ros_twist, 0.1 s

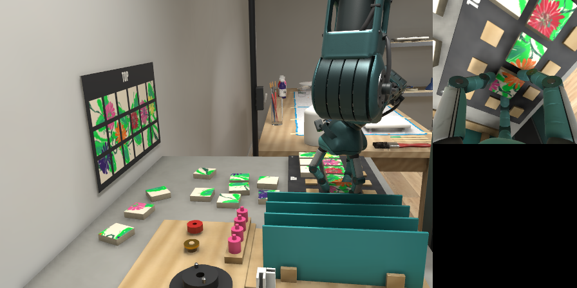R 98 -156 31, 2 -10 -99, -100 1 -2, 49, tips 0 -28 151, 30 17 152, -31 18 152. Base. Camera 208 659 366, 19 -94 -27, -98 -19 -5

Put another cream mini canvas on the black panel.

twist: {linear: {x: 0.000, y: 0.007, z: 0.002}, angular: {x: 0.00, y: 0.00, z: 0.00}}
gripper: {position: 0.035}
thumb: {thumb_x: 0.000, thumb_y: -0.025, thumb_z: 0.005}
index: {index_x: 0.070, index_y: 0.025, index_z: 0.020}
middle: {middle_x: -0.076, middle_y: 0.030, middle_z: 0.020}
cmd_vel: {linear: {x: 0.000, y: 0.000}, angular: {z: 0.00}}
